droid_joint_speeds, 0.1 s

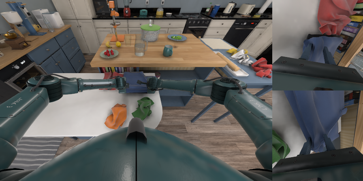R joints 70 23 -101 78 -145 55 -10, 610 -101 870, 61 0 -79, 79 0 61, 40. L joints 72 22 -104 77 36 -54 -8, 610 94 871, 62 -1 -79, 79 0 62, 40. Torso joints 476. Base. Head 0 49. Camera 107 0 1401, 66 0 -75, 0 -100 0

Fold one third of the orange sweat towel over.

[0.04, 0.12, 0.01, 0.33, -0.06, 0.18, 0.11, 0.63, 0.04, 0.10, 0.01, 0.28, -0.04, -0.16, 0.09, 0.64, 0.000, 0.000, 0.000, 0.00, 0.00, 0.00]
